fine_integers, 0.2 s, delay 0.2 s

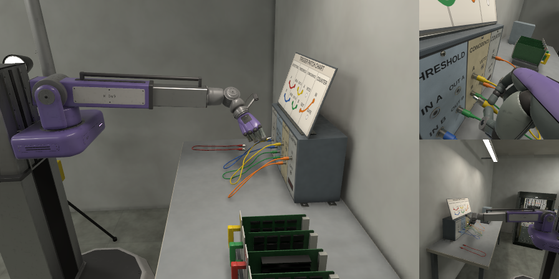R 832 -18 127, 49 -3 -87, 9 -99 9, 0, tips 18 38 105, 19 56 104, 7 33 70, -8 28 64, -17 31 56. Base. Camera 638 -1113 589, -2 93 -37, 100 0 -5
83158,-1802,12737,29695,1768,7797,0,1778,3812,10454,1931,5572,10352,681,3283,7014,-762,2828,6388,-1687,3078,5628,0,0,0

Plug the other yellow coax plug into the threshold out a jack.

84742,-1881,11386,29712,1716,7902,0,2116,6099,8396,2467,3510,8601,678,3296,6998,-783,2835,6278,-1679,3077,5645,-6,2,1
